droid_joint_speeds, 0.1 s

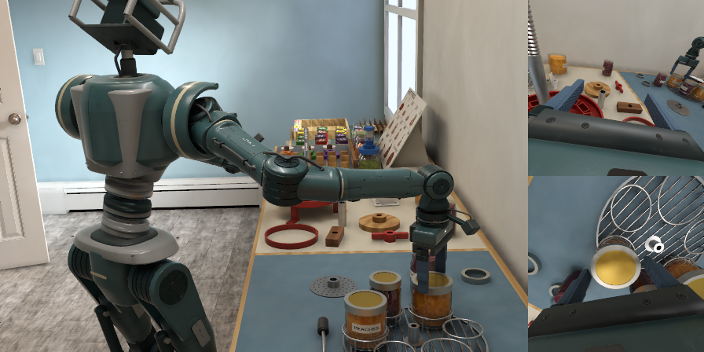R joints 126 115 -122 69 -103 85 43, 174 -731 106, 0 0 -100, -100 -9 0, 94. L joints 60 19 -90 81 11 13 -130, 502 -142 170, 26 -96 -9, -97 -26 0, 108. Torso joints 462. Base. Camera -971 -1241 699, 74 61 -28, 63 -78 -5

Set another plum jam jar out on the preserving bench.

[-0.16, -0.14, 0.31, 0.35, 0.05, 0.30, 0.04, 0.22, 0.00, 0.00, 0.00, 0.00, 0.00, 0.00, 0.00, 0.02, 0.000, 0.000, 0.000, 0.00]
